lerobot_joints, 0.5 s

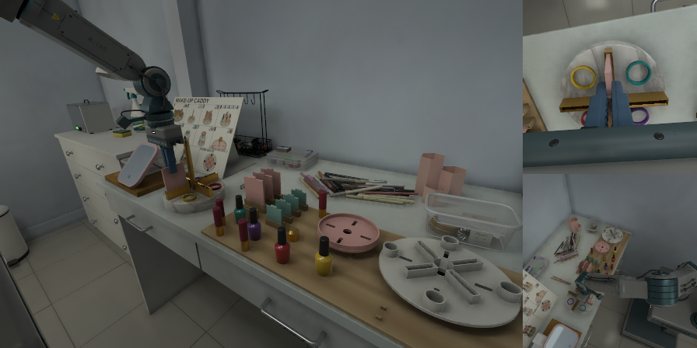R joints -61 52 -49 100 48 51 -3, 531 241 117, 1 -1 -100, 10 99 -1, 4. Torso joints 512. Base. Camera 177 -368 349, 72 59 -37, 61 -79 -7
{"j1.pos": -60.9, "j2.pos": 51.8, "j3.pos": -48.7, "j4.pos": 99.9, "j5.pos": 48.4, "j6.pos": 51.2, "j7.pos": -3.2, "grip.pos": 4, "t1.pos": 511.8, "forward.pos": 0.0, "left.pos": 0.0, "turn_left.pos": 0.0}

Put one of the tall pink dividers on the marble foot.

{"j1.pos": -60.7, "j2.pos": 52.3, "j3.pos": -48.4, "j4.pos": 99.7, "j5.pos": 48.4, "j6.pos": 51.3, "j7.pos": -3.1, "grip.pos": 18, "t1.pos": 511.7, "forward.pos": -0.1, "left.pos": 0.0, "turn_left.pos": 0.0}
